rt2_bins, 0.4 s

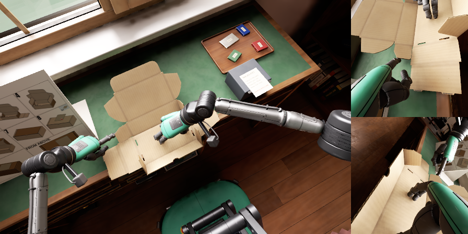R 445 -9 797, 12 0 -99, 9 100 1, 79, tips 15 -2 124, 24 94 125, 6 92 125, -10 41 64, -21 40 57. L 499 267 796, -10 13 -99, -54 82 17, 0, tips 32 -83 88, 24 -143 98, 6 -40 64, -10 -38 59, -21 -38 54. Base. Camera 256 43 1476, 34 -13 -93, -45 -89 -5

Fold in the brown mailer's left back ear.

0 128 128 128 128 128 128 53 128 127 128 128 128 128 128 129 128 128 128 128 128 128 128 118 115 145 140 135 102 255 128 128 128 132 127 126 128 128 128 128 128 128 128 128 128 128 128 128
